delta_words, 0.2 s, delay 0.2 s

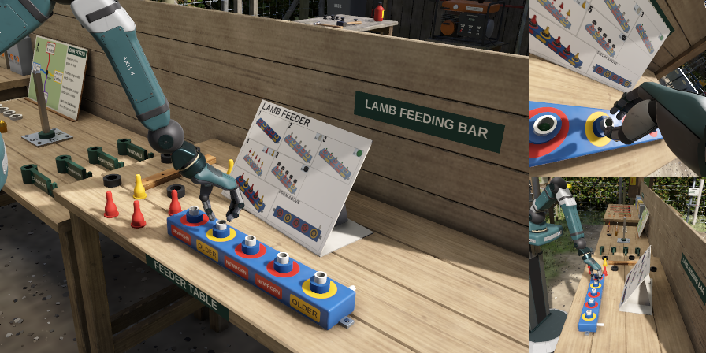R -96 596 1100, 0 100 0, 99 0 17, 24, tips 15 27 124, 24 67 126, 6 66 125. Base. Camera 698, 0 41 91, 100 -1 0

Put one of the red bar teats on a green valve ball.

R left 31 up 28 away 42 ccw 5 open 40t500479500i500521500m500520501 B500500500
